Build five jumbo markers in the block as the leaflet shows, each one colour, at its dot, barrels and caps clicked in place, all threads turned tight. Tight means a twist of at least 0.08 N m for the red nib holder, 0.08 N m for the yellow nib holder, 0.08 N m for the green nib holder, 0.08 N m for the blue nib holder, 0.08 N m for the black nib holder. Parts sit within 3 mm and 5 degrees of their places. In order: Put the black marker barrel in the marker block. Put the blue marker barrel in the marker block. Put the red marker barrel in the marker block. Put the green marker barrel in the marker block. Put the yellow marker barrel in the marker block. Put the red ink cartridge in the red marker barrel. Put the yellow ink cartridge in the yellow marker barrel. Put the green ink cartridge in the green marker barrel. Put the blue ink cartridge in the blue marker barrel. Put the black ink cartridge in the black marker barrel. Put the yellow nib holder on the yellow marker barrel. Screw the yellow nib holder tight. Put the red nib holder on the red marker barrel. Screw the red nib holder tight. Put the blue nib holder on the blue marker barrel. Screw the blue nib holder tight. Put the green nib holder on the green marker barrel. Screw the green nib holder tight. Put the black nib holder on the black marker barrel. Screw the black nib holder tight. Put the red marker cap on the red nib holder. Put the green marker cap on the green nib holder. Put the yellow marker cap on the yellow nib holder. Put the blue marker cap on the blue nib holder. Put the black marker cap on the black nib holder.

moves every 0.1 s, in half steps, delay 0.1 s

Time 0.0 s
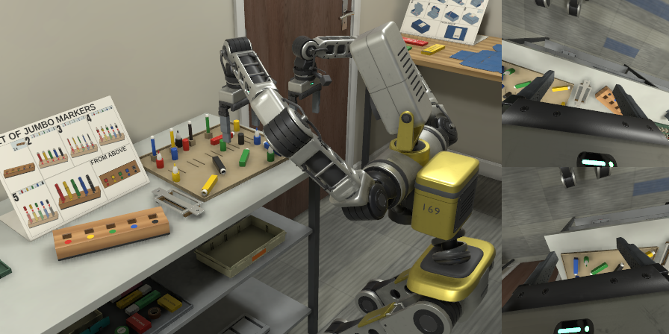C528 R536682666500600500438500422110e602640692 L488662603500600500438500422110e514634541

hold
R500498500 L500498500
R500490500e500490500 L500490500e500490500
R500478500e500478500 L500478500e500478500
R500468500e500466500 L500468500e500468500
R500460500e500462500 L500460500e500462500
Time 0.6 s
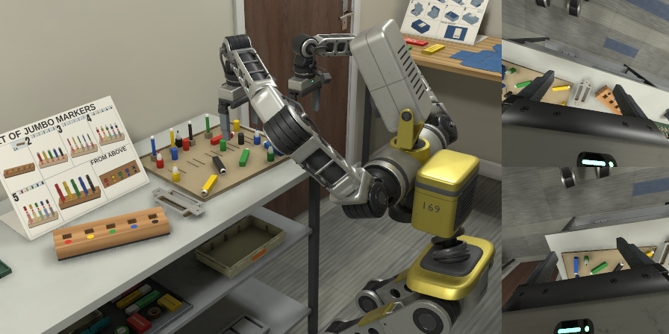C528 R536680666500600500438500422110e602638692 L488660603500600500438500422110e514632541

R500452500e500458498 L500452500e500456502
R500448500e500456498 L500448500e503454503
R500452500e500456498 L500454500e502456501
R500458500e500458500 L500458500e500458500
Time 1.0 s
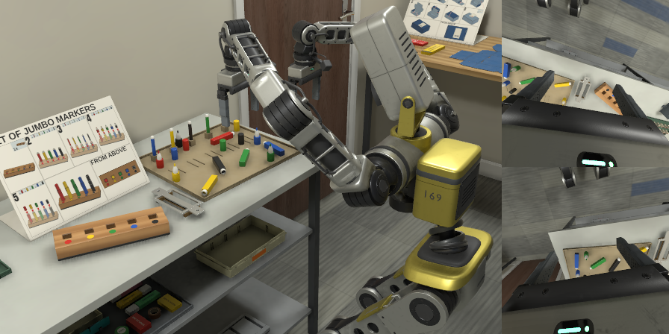C528 R536670667500600500438500422110e602629692 L488650603500600500438500422110e514623542

R500460500e500458500 L500460500e500458500
R500460500e500458500 L500458500e500458500
R500462500e500458500 L500460500e500458500
R500460500e500458500 L500458500e500458500
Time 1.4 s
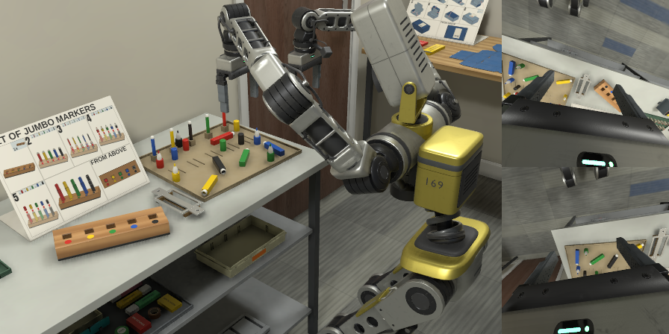C528 R536660666500600500438500422110e602620692 L488641603500600500438500422110e514614542

R500456500e500458500 L500458500e500458500
R500458500e500458500 L500458500e500458500
R500458500e500458500 L500458500e500458500
R500458500e500458500 L500458500e500458500
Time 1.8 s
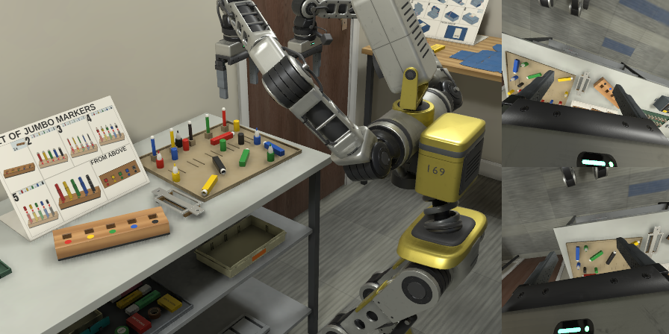C528 R536651666500600500438500422110e602611692 L488632603500600500438500422110e514605542

R500458500e500458500 L500458500e500458500
R500458500e500460500 L500458500e500458500
R500460500e500460500 L500460500e500460500
R500462500e500460502 L500462500e500460500
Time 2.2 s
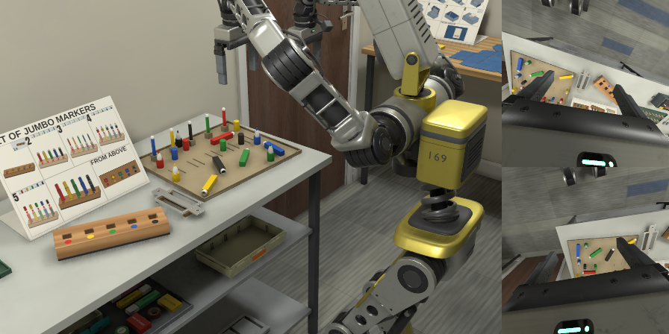C528 R536642666500600500438500422110e602602692 L488622603500600500438500422110e514596542

R500462500e500460502 L500462500e498460499
R500458500e500458500 L500458500e500458500
R500458500e500458500 L500458500e500458500
R500462500e500458502 L500462500e500460498
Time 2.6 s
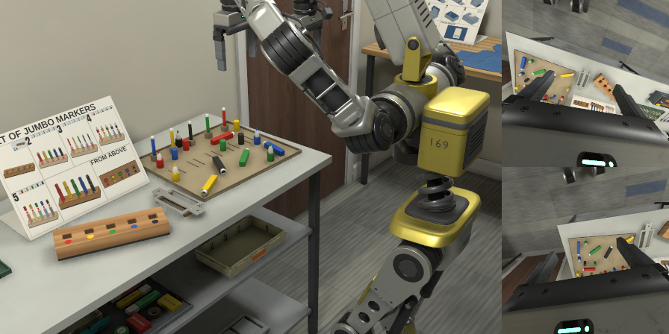C528 R536634666500600500438500422110e602593692 L488614603500600500438500422110e514587542

R500470500e501460504 L500470500e497462495
R500480500e501470504 L500480500e497472497
R500490500 L500490500
hold
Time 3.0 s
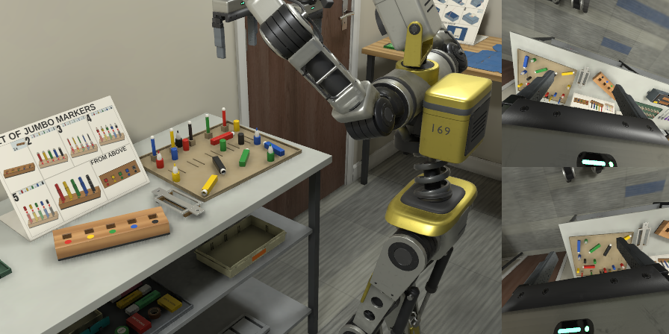C528 R536627666500600500438500422110e602585692 L488607603500600500438500422110e514579541

hold
hold
hold
R500498500
B500500504
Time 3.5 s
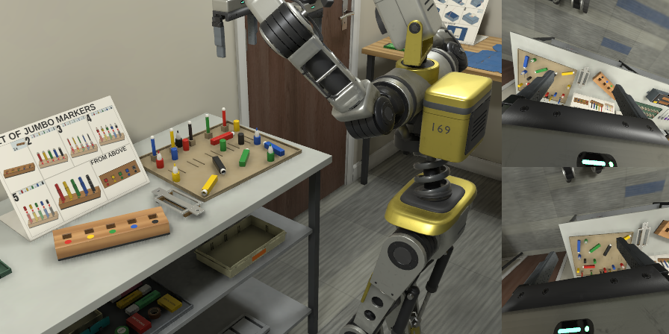C528 R536627666500600500438500422110e602585692 L488607603500600500438500422110e514579541

B500500514
B500500527
B500500540
R498500499 L499500496 B500500551
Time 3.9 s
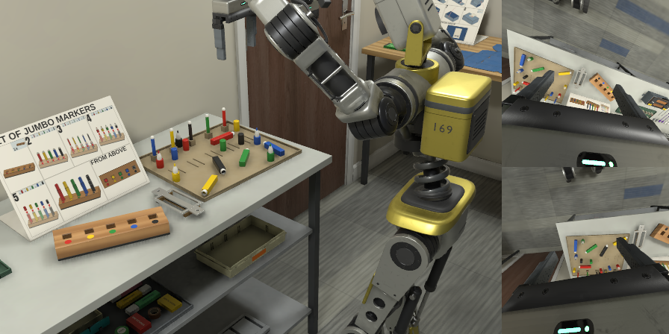C528 R532627663500600500442500418110e598585692 L488607597500600500442500418110e516579537

B500500560
R500500498 B500500567
B500500573
B500500577
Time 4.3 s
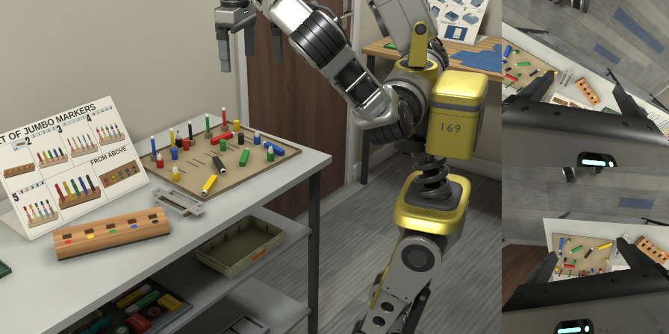C528 R520627648500600500458500409110e581585689 L489607575500600500458500409110e527579523

R500498498 B500500577
B500500575
R500500500 B500500572
B500500566
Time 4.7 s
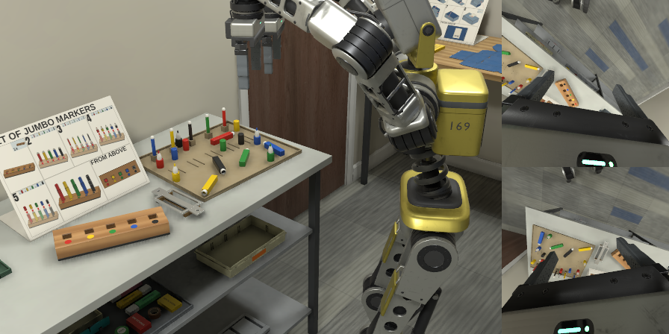C528 R510627627500600500480500402110e560585681 L497607549500600500480500402110e545579507

B500500558
B500500548
R500500502 B500500536
B500500524
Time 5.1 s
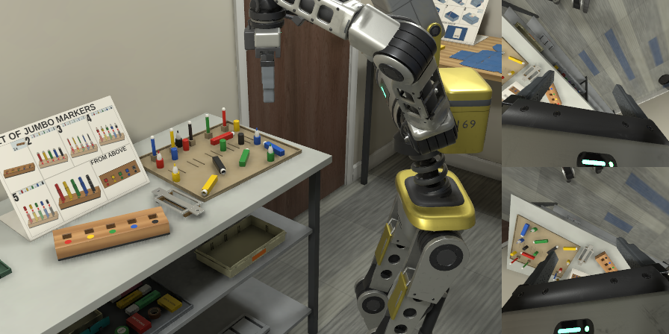C528 R506627611500600500496500400110e545585672 L505607532500600500496500400110e561579497

B500500511
R501500504 L499500504 B505500504
B516500504
R496500501 L496500501 B530500509
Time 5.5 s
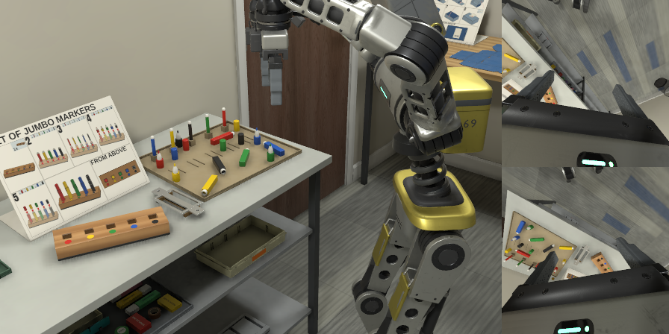C528 R505626608500600500499500400110e541585669 L507607529499600500500500400110e565579496

B543501513
B552501516
B559501518
B563501519
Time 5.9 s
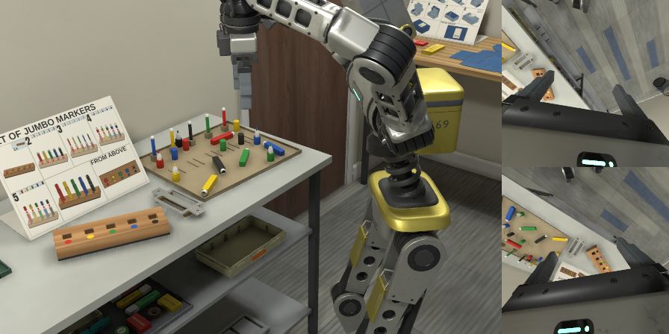C528 R484627603500600500503500400110e522585667 L490607524500600500504500400110e552579494

B563501520
B560501519
B554501517
B546501514
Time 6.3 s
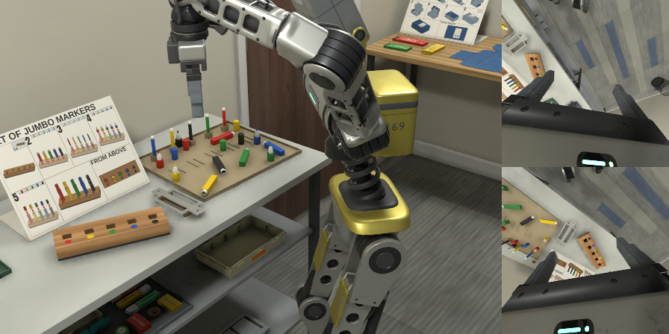C528 R457627596500600500509500400110e491585661 L467607517500600500509500400110e531579491

B535500511
B522500507
B509500503
hold
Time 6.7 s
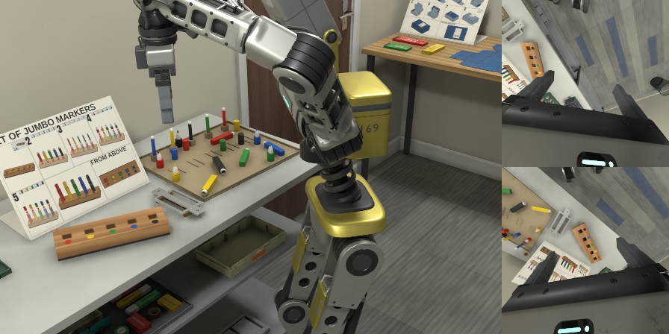C528 R443627592500600500512500401110e472585657 L455607513500600500512500401110e518579488

L504498501
hold
hold
hold
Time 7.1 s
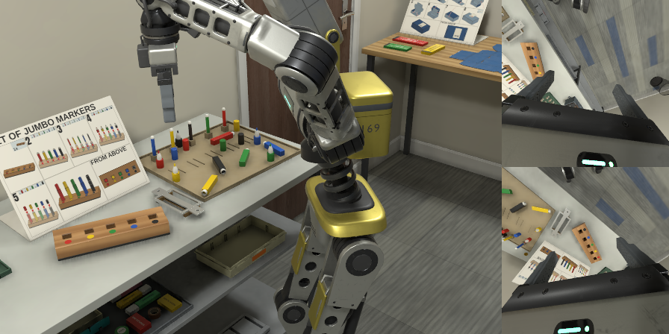C528 R444627592500600500512500401110e472585657 L456607514500600500512500401110e518579488

hold
R507518519500504500460
R512538542500508500460
R519554563502518501460
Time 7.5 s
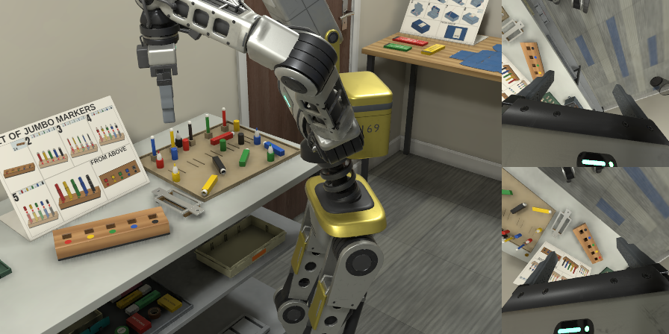C528 R445629594500600500510500401096e472585659 L456607513500600500512500401110e518579488

R522564573504528501460
R524568576504536501469e523516573
R522570577504538501500e527518570
R524570576505536503500e526522568
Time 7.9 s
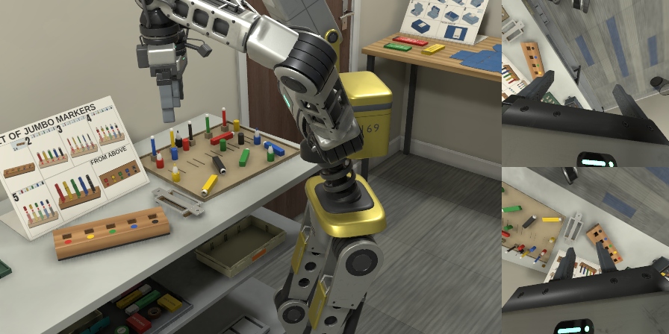C528 R450643610499600503488503401039e475589674 L456607514500600500512500401110e518579488

R525570578505536503500e528528567
R523570579505538503500
R522570577503538503500
R522570577503536503500
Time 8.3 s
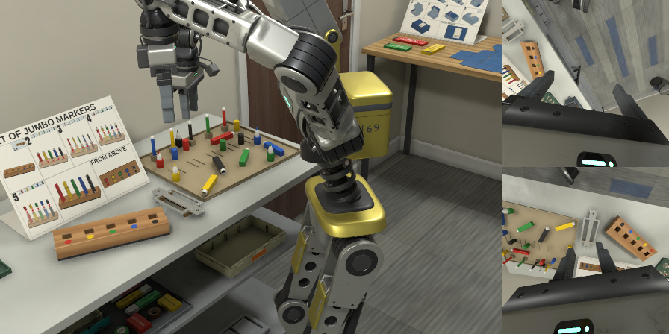C528 R455658627498600506461505408039e481595688 L456607514500600500512500401110e518579488

R522570577505536503500
R524570576505536503500e532578564
R524570576503536505500e540594564
R522572577503538505500e548596556
